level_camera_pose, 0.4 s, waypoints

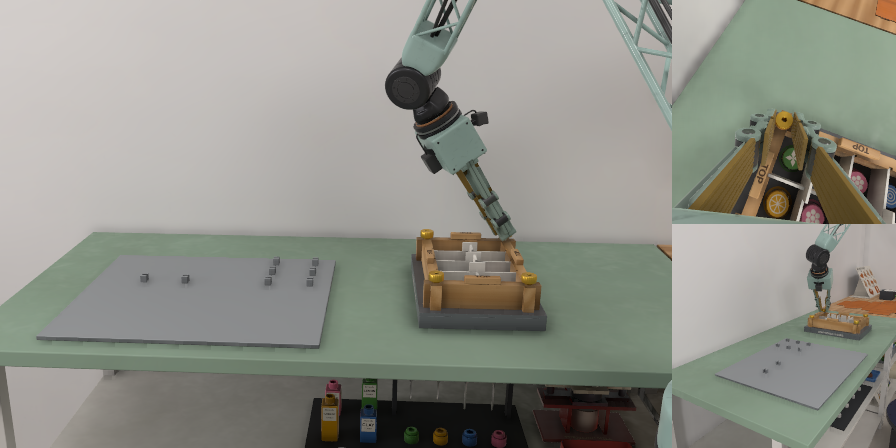R 322 424 1401, 54 84 9, 18 -1 -98, 25. Base. Camera 530, 0 29 96, 100 0 0
R581606600554584509518499402025 B500500500

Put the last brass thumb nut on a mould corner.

R580606600554584509518499402040
